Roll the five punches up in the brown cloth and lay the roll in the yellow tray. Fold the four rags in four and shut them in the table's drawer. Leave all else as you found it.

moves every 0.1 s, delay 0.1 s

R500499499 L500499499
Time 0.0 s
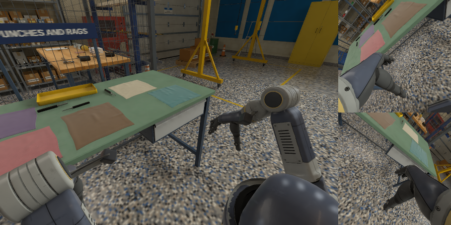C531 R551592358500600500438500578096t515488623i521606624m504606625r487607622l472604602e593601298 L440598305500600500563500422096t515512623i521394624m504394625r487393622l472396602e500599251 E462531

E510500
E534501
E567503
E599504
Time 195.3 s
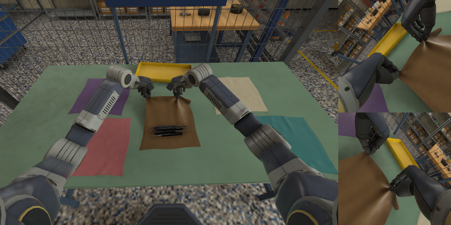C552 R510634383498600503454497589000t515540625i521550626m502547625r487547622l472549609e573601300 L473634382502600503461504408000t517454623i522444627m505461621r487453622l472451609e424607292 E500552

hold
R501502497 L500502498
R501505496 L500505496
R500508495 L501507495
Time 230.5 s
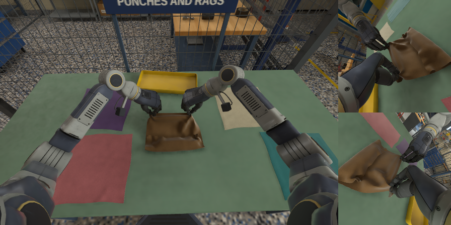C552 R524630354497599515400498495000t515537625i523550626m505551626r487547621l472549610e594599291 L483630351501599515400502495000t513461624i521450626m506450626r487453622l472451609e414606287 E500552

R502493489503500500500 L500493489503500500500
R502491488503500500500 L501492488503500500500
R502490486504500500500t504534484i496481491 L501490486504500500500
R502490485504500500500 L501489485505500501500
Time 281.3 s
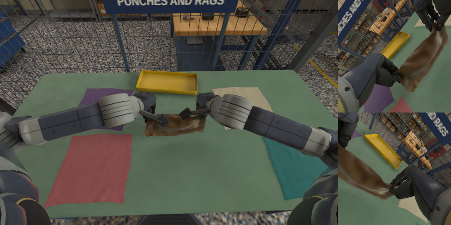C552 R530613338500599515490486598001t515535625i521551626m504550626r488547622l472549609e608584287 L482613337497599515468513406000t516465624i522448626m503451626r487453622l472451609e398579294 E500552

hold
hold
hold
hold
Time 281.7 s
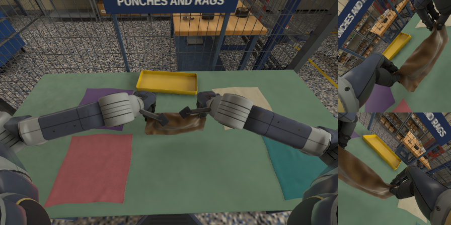C552 R530612338501599515490485598001t515535625i521551626m504550626r488547622l472549609e608584287 L482612337497599516468514406000t516465624i522448626m503451626r487453622l472451609e398579294 E500552

R500498499
hold
hold
hold
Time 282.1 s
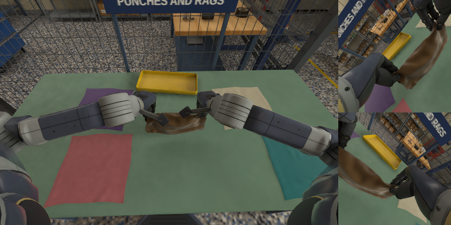C552 R530612338501599515490485598001t515535625i521551626m504550626r488547622l472549609e608584287 L482612337497599516468514406000t516465624i522448626m503451626r487453622l472451609e398579294 E500552

hold
hold
hold
hold
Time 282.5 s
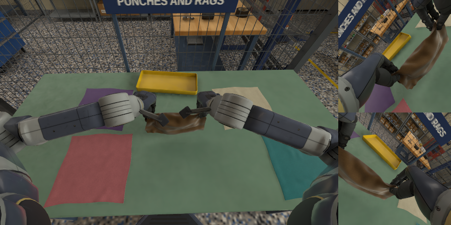C552 R530612338501599515490485598001t515535625i521551626m504550626r488547622l472549609e608584287 L482612337497599516468514406000t516465624i522448626m503451626r487453622l472451609e398579294 E500552

hold
B503503498
B511510493
B520519486
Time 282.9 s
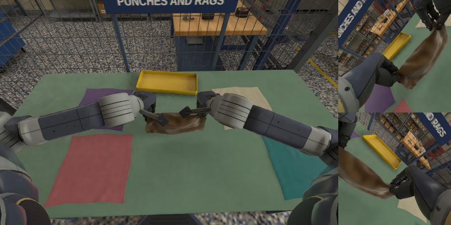C552 R530612339500599515490485598001t515535625i521551626m504550626r488547622l472549609e607584289 L482612338497599516468514406000t516465624i522448626m503451626r487453622l472451609e397579296 E500552

R496500502500500500500 B525524483
B522522486
B512512493
hold
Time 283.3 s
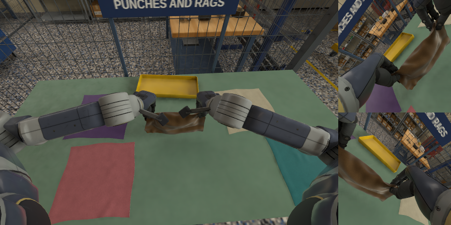C552 R531613338501599515490486598001t515535625i521551626m504550626r488547622l472549609e609584286 L483613337498599515469514406000t516465624i522448626m503451626r487453622l472451609e399579292 E500552

hold
hold
hold
hold
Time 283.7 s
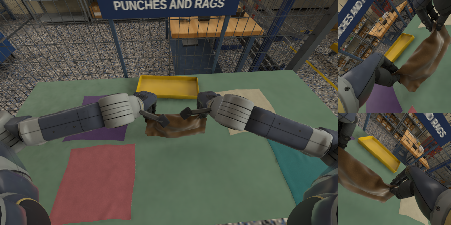C552 R530612339500599516490485598001t515535625i521551626m504551626r488547622l472549609e607584288 L482612338497599516468515406000t516465624i522448626m503451626r487453622l472451609e397579295 E500552

hold
hold
hold
hold
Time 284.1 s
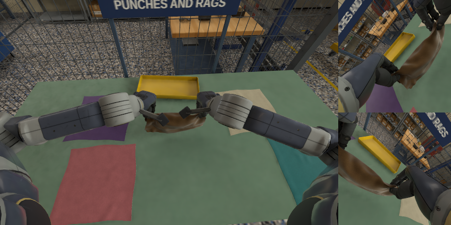C552 R530612338500599515490485598001t515535625i521551626m504551626r488547622l472549609e608584287 L482612337498599516468514406000t516465624i522448626m503451626r487453622l472451609e398579293 E500552

R500499499
hold
hold
R499498502 L499498503
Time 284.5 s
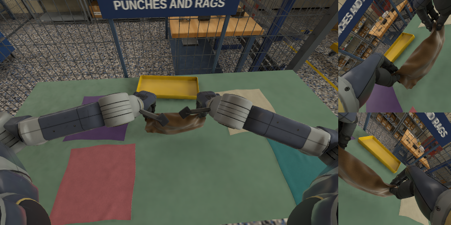C552 R530612338500599515490485598001t515535625i521551626m504551626r488547622l472549609e608584287 L482612337497599516468514406000t516465624i522448626m503451626r487453622l472451609e398579293 E500552

R498496506501500500500 L498496507501500500500
R497494511502500500500 L496494511502501500500
R497494514503501500500 L495494514503501500500
R496494516503501500500 L495493516
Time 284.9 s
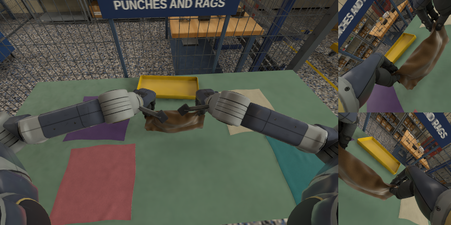C552 R529611343500599517490483598001t515535625i521551626m504551626r488547622l472549609e606583290 L481611342497598518468516407000t516465624i522448626m503451626r487453622l472451609e397578293 E500552

R495493517503501500500 L494492518503500500500
R495491519504501500500e493494510 L494492520504501499500e497494499
R494491521504500500500t504533485e493493511 L494492522504501499500
R494492523504500500500e492495510 L494492524503501500500
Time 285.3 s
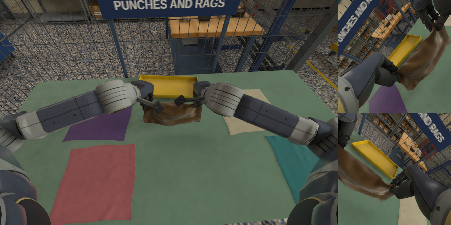C552 R527608351501598522492479597001t515535625i521551626m504551626r488547622l472549609e603581294 L479608351498598522467520408000t516465624i522448626m503451626r487453622l472451609e396576293 E500552

R496493524504501501500e492496509 L494492525503500500500
R496494524503501501500 L495493525503500500500
R497495524503501500500 L496495524503501500500
R498496524 L497496525503501500500
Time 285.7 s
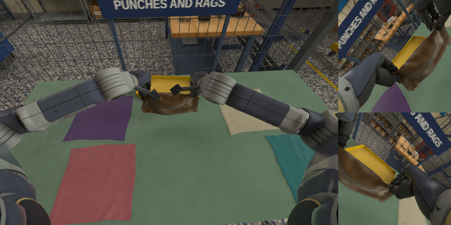C552 R525606364501596526493474596001t515536625i521552626m504551626r488547622l472549609e599580298 L476606364498597526466524409000t516464624i522448626m503451626r487453622l472451609e397575294 E500552

R498497524502501500500 L498497525
R499498525502501500500e492495508 L499497525502501499500e506496507
R499498525502501500500e492495507 L499498526502501499500e507497508
R500498524502501500500e492497507 L499498526502501500500e508497508
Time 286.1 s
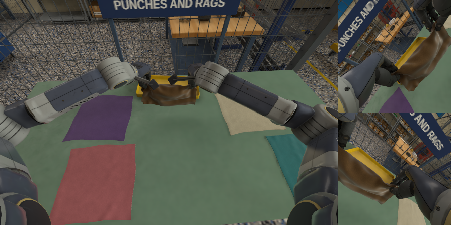C552 R524605374501596528494472596001t515536625i521552626m504551626r488547622l472549609e595578302 L476605374499596528465526410000t516464624i522448626m503451626r487453622l472451609e400574297 E500552

R499499524502500500500e491497507 L499498525502501500500e509497509
R500499525503500500500e490497507 L499498525503500500500e509498508
R500498525503501500500e489497508 L499498525503500500500e511498509
R500499524e488498508 L499499525502501500500e511498509
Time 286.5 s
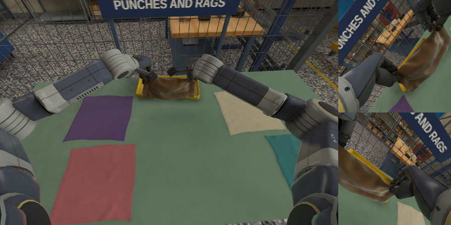C552 R523606387502595531495469595001t515536625i521552626m504551626r488547622l472549609e591577305 L475606388499595531464529411000t516464624i522448626m503451626r487453622l472451609e404573300 E500552

R500499524502501500500e488498508 L499500526502501499500e512498509
R499500524e488498507 L500500525
R500502524503500500500e488498507 L499501525502500500500
R501503524 L499502525503500500500
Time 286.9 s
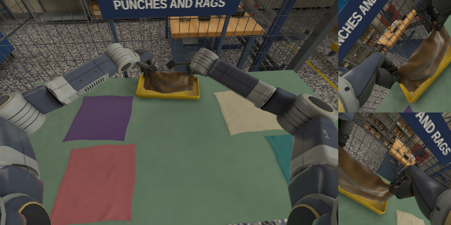C552 R523607399502594533495467594001t515536625i521552626m504551626r488547622l472549609e586576308 L475607400499594533463530412000t516464624i522448626m503451626r487453622l472451609e409571304 E500552

R501503524502500500500 L500503524503500500500
R501503524503500501500 L501503524
R501504523 L500504524502500500500
R500504521502500500500 L500504522503500500500
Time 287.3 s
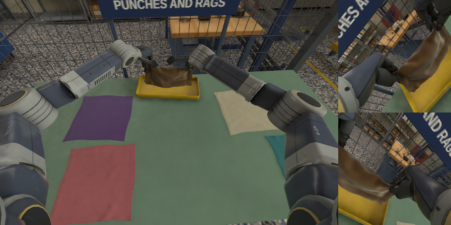C552 R523609409501594535495465593001t515536624i521552626m504551626r488547622l472549609e580576310 L475608410499594535463532413000t516464624i522448626m503451626r487453622l472451609e416572308 E500552

R500504519502500500500 L500505520
R501507514502500500500 L500507515
R501511508e490501503 L500511508
R500512503 L500512503
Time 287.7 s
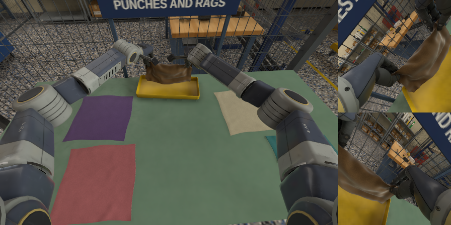C552 R523613417501593537495463593001t515536624i521552626m504551626r488547622l472549609e575576312 L475613419499593537463534413000t516464624i522448626m503451626r487453622l472451609e423573311 E500552

R500510500 L500511500501500500500
R500506498 L500506498e503502500
Le502499501
hold
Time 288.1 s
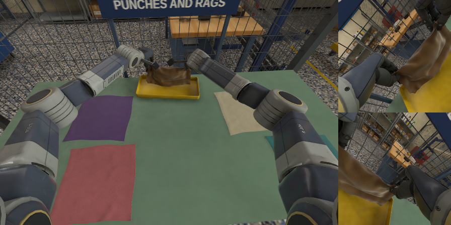C552 R523617418501593537495463593001t515536624i521552626m504551626r488547622l472549609e574577312 L475617419499593537463535414000t516464624i522448626m503451626r487453622l472451609e424574311 E500552

R501498498
hold
hold
R500498498
